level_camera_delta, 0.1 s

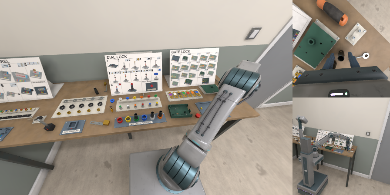R 611 520 548, 8 99 11, 79 0 -62, 44. Base. Head -7 46. Camera 563, 0 72 69, 100 0 0

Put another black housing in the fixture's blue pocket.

R500500500500500500460 E500500
